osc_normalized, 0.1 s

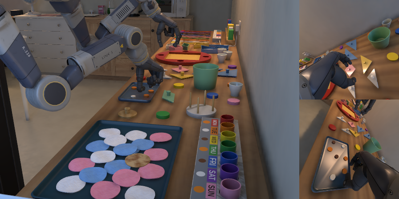R 394 217 30, -1 0 -100, 42 91 0, 15, tips 17 26 106, 17 68 108, 6 43 74, -10 40 66, -22 39 60. L 421 523 142, 0 0 -100, -94 -34 0, 45, tips 16 -17 124, 24 -77 126, 6 -77 125, -10 -41 66, -21 -39 59. Base. Camera 621 -814 384, -19 92 -35, 98 21 -1

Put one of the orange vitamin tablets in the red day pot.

[0.001, -0.001, -0.027, 0.000, 0.000, 0.000, 0.68, 0.000, 0.000, 0.000, 0.000, 0.000, 0.000, 0.000, 0.000, 0.000, 0.000, 0.000, 0.000, 0.000, 0.000, 0.000, 0.000, 0.000, 0.000, 0.000, 0.000, 0.000, 0.07, 0.000, 0.000, 0.000, 0.000, 0.000, 0.000, 0.000, 0.000, 0.000, 0.000, 0.000, 0.000, 0.000, 0.000, 0.000, 0.000, 0.000, 0.000]
